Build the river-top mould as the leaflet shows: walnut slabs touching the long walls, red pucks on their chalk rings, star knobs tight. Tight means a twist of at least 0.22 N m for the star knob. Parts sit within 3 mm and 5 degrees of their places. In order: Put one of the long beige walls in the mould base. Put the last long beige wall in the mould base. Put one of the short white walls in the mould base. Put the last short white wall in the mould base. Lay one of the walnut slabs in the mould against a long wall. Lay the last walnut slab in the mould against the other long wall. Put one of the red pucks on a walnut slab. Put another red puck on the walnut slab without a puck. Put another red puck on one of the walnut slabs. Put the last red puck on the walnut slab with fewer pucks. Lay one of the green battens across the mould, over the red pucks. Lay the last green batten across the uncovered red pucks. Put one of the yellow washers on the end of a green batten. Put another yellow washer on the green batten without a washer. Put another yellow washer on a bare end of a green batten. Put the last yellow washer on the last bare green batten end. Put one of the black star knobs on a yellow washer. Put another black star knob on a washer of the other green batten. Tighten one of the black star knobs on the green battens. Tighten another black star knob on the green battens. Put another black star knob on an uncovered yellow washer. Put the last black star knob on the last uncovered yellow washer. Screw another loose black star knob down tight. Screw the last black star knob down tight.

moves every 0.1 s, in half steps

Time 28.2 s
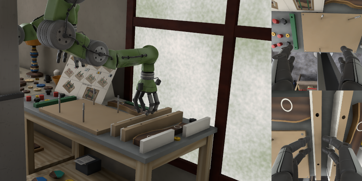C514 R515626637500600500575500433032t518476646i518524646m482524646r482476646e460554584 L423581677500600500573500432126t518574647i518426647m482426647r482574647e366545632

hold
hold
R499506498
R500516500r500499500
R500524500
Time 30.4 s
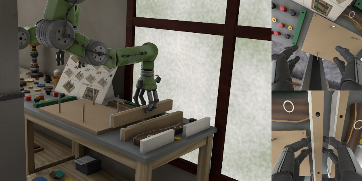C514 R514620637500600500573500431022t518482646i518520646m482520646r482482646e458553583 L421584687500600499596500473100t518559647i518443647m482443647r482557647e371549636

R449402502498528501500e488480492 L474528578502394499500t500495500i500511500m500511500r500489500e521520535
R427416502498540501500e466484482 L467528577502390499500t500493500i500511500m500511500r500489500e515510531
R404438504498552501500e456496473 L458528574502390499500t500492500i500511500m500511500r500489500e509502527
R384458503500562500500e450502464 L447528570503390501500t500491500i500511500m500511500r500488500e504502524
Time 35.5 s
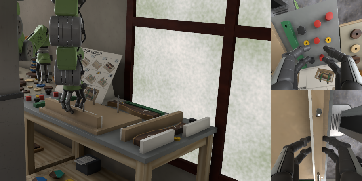C514 R433628640500600500433500426027t518479646i518522646m482522646r482479646e441570564 L377615728501600500447501585034t518525646i518475647m482475647r482525647e370565652

R501454497t500495500i500505500m500505500r500495500
R505432496500504500500t500494500r500494500
R513424495500508500500t500496500
R533436490499518498500
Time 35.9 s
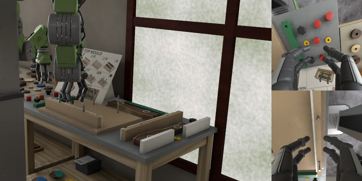C514 R435615640500600500430500429037t518474646i518527646m482526646r482473646e441567564 L377615728501600500447501585034t518525646i518475647m482475647r482525647e370565652

R557456485499528498500
R587480479500542500500
R610492473500554500500
R626500469500564500500
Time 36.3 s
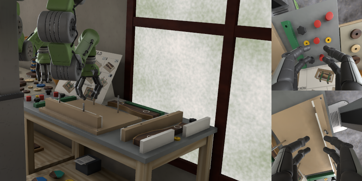C514 R453610635500600500411500454037t518474646i518527646m482527646r482473646e440565561 L377615728501600500447501585034t518525646i518475647m482475647r482525647e370565652

R632500468499568498500
R635500469499568498500
R635498469499568498500
R634500468499568498500
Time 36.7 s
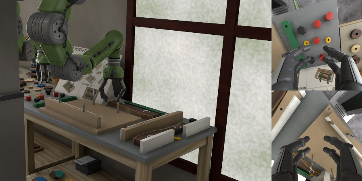C514 R480610629499600500400499501037t518474646i518527646m482527646r482473646e440565565 L377615728501600500447501585034t518525646i518475647m482475647r482525647e370565652

R634500468499568498500
R636500467499568498500
R634500468498566496500
R622512470498562496500
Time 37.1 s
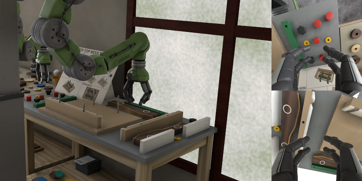C514 R508611623499600500411499546037t518474646i518527646m482527646r482473646e449566574 L377615728501600500447501585034t518525646i518475647m482475647r482525647e370565652

R605524475499554498500
R577546483499540498500
R551560487501526497500
R527560493501514497500
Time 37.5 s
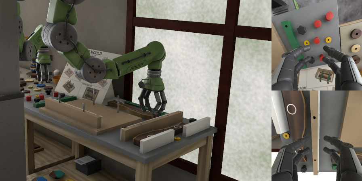C514 R522621620499600500426499567037t518474646i518527646m482527646r482473646e458568578 L377615728501600500447501585034t518525646i518475647m482475647r482525647e370565652

R512546497
R502526499
hold
hold
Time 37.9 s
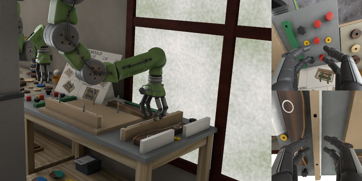C514 R523625620500600500427500568037t518474646i518527646m482527646r482473646e459570578 L377615728501600500447501585034t518525646i518475647m482475647r482525647e370565652

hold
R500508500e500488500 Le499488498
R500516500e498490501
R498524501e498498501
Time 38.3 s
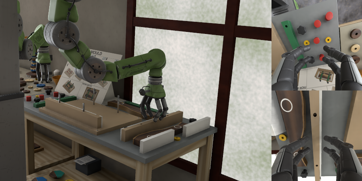C514 R523628620500600500427500568037t518474646i518527646m482527646r482473646e459569578 L377615728501600500447501585034t518525646i518475647m482475647r482525647e370563652

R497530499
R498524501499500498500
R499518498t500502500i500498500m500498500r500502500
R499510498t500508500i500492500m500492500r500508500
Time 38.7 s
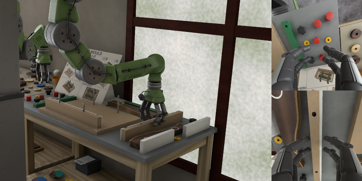C514 R523633620500600500427501568035t518475646i518526646m482526646r482474646e458570578 L377615728501600500447501585034t518525646i518475647m482475647r482525647e370564652

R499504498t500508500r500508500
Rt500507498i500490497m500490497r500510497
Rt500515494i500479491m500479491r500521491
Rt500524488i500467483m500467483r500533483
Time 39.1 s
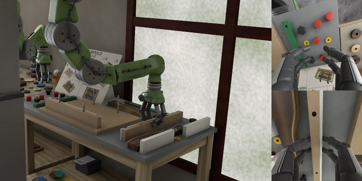C514 R523633620500600500427501568022t518481646i518519645m482519645r482481645e458570578 L377615728501600500447501585034t518525646i518475647m482475647r482525647e370564652

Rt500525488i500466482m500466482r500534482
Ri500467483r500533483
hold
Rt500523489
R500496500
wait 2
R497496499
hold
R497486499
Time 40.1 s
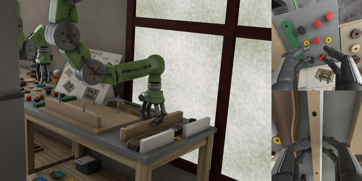C514 R523633620500600500427501568022t518481645i518519645m482519645r482481645e458570578 L377615728501600500447501585034t518525646i518475647m482475647r482525647e370564652

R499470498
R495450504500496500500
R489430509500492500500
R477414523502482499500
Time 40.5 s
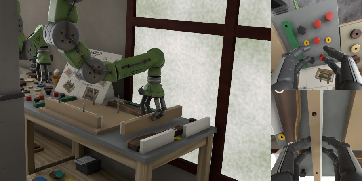C514 R522625621500600500425501566022t518481645i518519645m482519645r482481645e458568578 L377615728500600500447501585034t518525646i518475647m482475647r482525647e370564652

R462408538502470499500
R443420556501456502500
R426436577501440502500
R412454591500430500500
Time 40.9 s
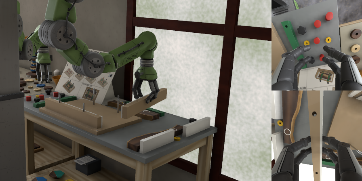C514 R512609632501600501409500542022t518481645i518519645m482519645r482481645e456564580 L377615728500600500447501585034t518525646i518475647m482475647r482525647e370564652

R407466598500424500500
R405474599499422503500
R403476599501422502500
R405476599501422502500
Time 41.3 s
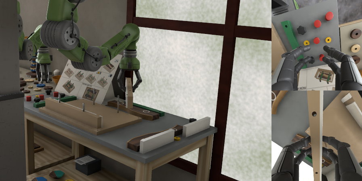C514 R492603653500600500401500489022t518481645i518519645m482519645r482481645e454559588 L377615728500600500447501585034t518525646i518475647m482475647r482525647e370564652

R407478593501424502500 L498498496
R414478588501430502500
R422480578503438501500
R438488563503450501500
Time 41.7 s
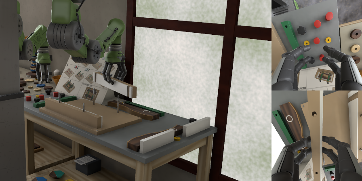C514 R475600671500600499418500443022t518481645i518519645m482519645r482481645e451555600 L377615728501600500447501585034t518525646i518475647m482475647r482525647e370564652

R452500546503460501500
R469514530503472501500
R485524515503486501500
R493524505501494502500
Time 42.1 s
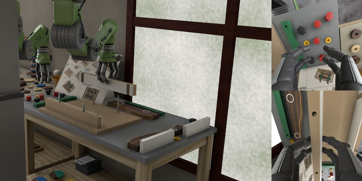C514 R468603679500600500432500427022t518481645i518519645m482519645r482481645e450554605 L376615728501600500447501585034t518525646i518475647m482475647r482525647e370564652

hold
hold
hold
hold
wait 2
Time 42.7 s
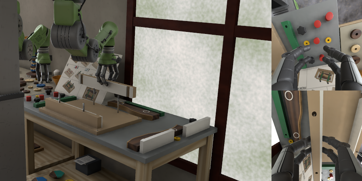C514 R467604679500600500432499426022t518481645i518519645m482519645r482481645e450555605 L376615728501600500447501585034t518525646i518475647m482475647r482525647e370564652

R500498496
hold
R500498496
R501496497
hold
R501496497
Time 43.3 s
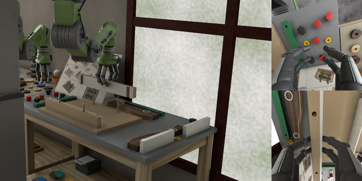C514 R468605679500600500432499426022t518481645i518519645m482519645r482481645e450555605 L376615728501600500447501585034t518525646i518475647m482475647r482525647e370564652

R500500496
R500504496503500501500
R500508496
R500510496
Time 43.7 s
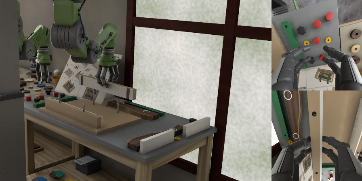C514 R468606678499600500432500426022t518481645i518519645m482519645r482481645e450556604 L377615728501600500447501585034t518525646i518475647m482475647r482525647e370564652

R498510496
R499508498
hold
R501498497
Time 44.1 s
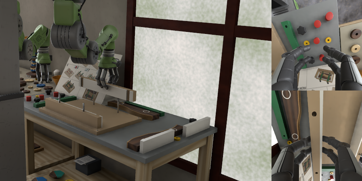C514 R468608678499600500432500426022t518481645i518519645m482519645r482481645e450557604 L376615728501600500447501585034t518525646i518475647m482475647r482525647e370564652

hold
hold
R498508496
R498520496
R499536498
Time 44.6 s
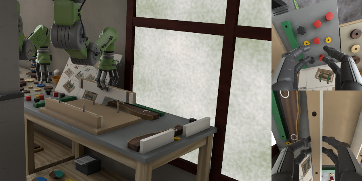C514 R468612678499600500432500426022t518481645i518519645m482519645r482481645e450558603 L376615728501600500447501585034t518525646i518475647m482475647r482525647e370564652

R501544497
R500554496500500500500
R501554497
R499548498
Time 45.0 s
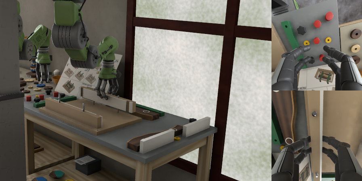C514 R468623678499600500432499426022t518481645i518519645m482519645r482481645e450561603 L377615728501600500447501585034t518525646i518475647m482475647r482525647e370564652

R500538496
R499526498
R499518498t500518492i500474488m500473488r500525489
R501508497500500500500t500506498i500491497m500490497r500509497
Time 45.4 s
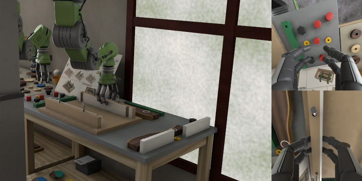C514 R468629679499600500432500426022t519481645i518519645m482519645r482481645e450563603 L376615728501600500447501585034t518525646i518475647m482475647r482525647e370564652

Rt500499500i500501500m500501500r500499500
Rt500499500m500501500r500499500
R501496497t500498500i500501500m500501500r500499500
R498478496t500498500i500501500m500501500r500498500
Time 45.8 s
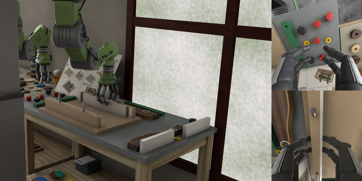C514 R468628678499600500432499426027t518479646i518522646m482522646r482479645e450562603 L376615728501600500447501585034t518525646i518475647m482475647r482525647e370564652

R498454496t500497500i500503500m500502500r500497500
R501432493501502497500t500498500m500502500
R505422487501506497500t500499501i500501501m500501501r500499501
R514432466499512498500t500503500i500495500m500495499r500505500
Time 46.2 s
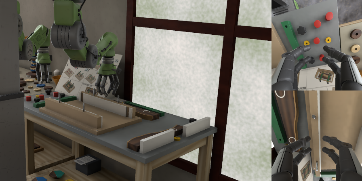C514 R468615677501600501430501428032t519476646i518524646m482523646r482477646e449560602 L376615728501600500447501585034t518525646i518475647m482475647r482525647e370564652

R527452445498522501500t500500501i500500501m500500501r500500501
R542476419498534501500
R555492399500542500500
R560500384498548501500i500501500m500501500
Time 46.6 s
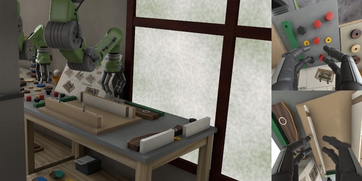C514 R477610660501600501415501447031t519477647i518523647m482523647r482477647e450562591 L377615728501600500447501585034t518525646i518475647m482475647r482525647e370564652

R561500377498550501500
R563500376498552501500
R565502375498554501500
R565502377497552499500
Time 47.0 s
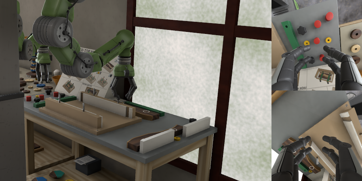C514 R490610636500600501402500481031t519477647i518524647m482523647r482477647e447564575 L376615728501600500447501585034t518525646i518475647m482475647r482525647e370564652

R563502376497552499500
R563502376497552499500
R565502375498552501500
R565502375498552501500
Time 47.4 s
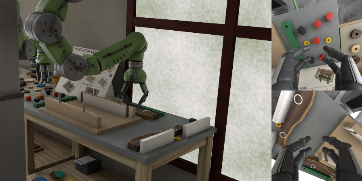C514 R503610611500600501401499517031t519477647i518524647m482523647r482477647e442565567 L377615728501600500447501585034t518525646i518475647m482475647r482525647e370564652

R563502376497554499500
R562500374497554499500e501496497
R563502376497552499500e513494501
R559514386497548499500
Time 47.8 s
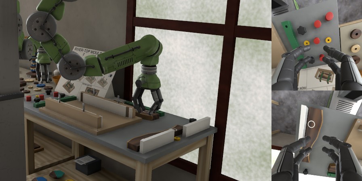C514 R516610587500600501414499552031t519477647i518524647m482523647r482477647e443564567 L377615728501600500447501585034t518525646i518475647m482475647r482525647e370563652

R549528401497542499500
R536548426497530499500
R524564449498520501500
R513562473
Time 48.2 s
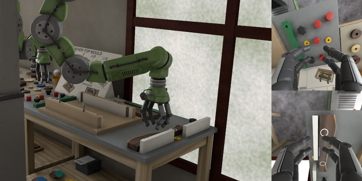C514 R523621573499600501426499567031t519476647i518524647m482523647r482477647e447567567 L377615728501600500447501585034t518525646i518475647m482475647r482525647e370563652

R503546488499506498500
R498524496
hold
R499500498
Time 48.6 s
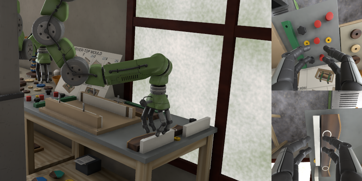C514 R523625573500600500427500568031t519476647i518524647m482523647r482477647e447569566 L377615728501600500447501585034t518525646i518475647m482475647r482525647e370563652

R499500498
hold
hold
R498500501
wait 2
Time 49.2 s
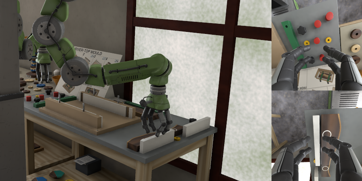C514 R523625573500600500427500568031t519476647i518524647m482523647r482477647e447569566 L377615728501600500447501585034t518525646i518475647m482475647r482525647e370563652

hold
R499508498
R499516498
R499524498
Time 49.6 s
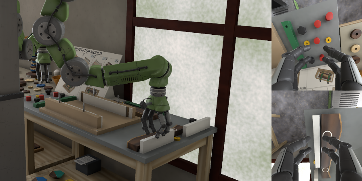C514 R523627573500600500427500568031t519476647i518524647m482523647r482477647e447569566 L377615728501600500447501585034t518525646i518475647m482475647r482525647e370563652

R497526499
R497524499
R499518498t500503500i500497500m500497500r500503500
R499510498t500509500i500492500m500491500r500508500
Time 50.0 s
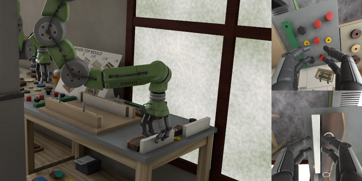C514 R523632573500600500427500568028t519478647i518522647m482522647r482478647e446570566 L377615728501600500447501585034t518525646i518475647m482475647r482525647e370563652

R499506498t500512500i500488500m500488500r500512500
Rt500504499i500495499m500494499r500506499
Rt500511495i500483493m500483493r500517493
Rt500519490i500473486m500472485r500527486
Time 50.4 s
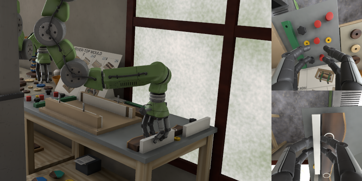C514 R523633573500600500427500568013t519486646i518515646m482514646r482486646e446571566 L377615728501600500447501585034t518525646i518475647m482475647r482525647e370563652

Rt500524487i500467481m500466480r500534480
R499494498t500525486i500466480m500465479r500534479
R499480498t500524487
R497462499r500534480
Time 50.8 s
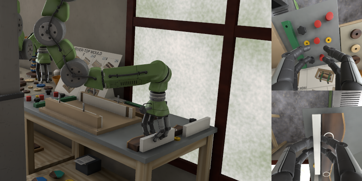C514 R523631573500600500427500568012t519487645i518514645m482514646r482487645e446570566 L377615728500600500447501585034t518525646i518475647m482475647r482525647e370563652

R497444503
R496434510
R490444528
R482460549500498500500
